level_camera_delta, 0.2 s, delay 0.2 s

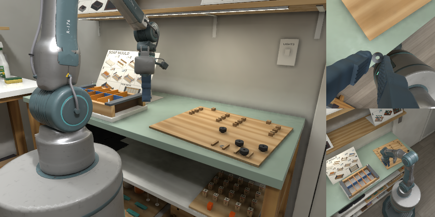R -63 234 860, 0 97 -23, 0 -23 -97, 17. Base. Camera 359, 0 30 95, 100 -1 0

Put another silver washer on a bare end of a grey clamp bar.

R500495500500500500497 B500500500
